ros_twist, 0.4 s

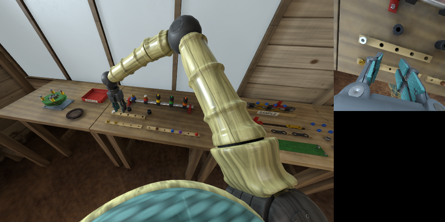R 825 40 108, 0 0 -100, -54 -84 0, 44. Head -22 43. Camera 127 -32 665, 67 -28 -69, -38 -93 0

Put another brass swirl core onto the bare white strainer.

twist: {linear: {x: -0.057, y: 0.126, z: -0.103}, angular: {x: 0.00, y: 0.00, z: 0.00}}
gripper: {position: 0.044}
head: {pan: 0.00, tilt: 0.00}
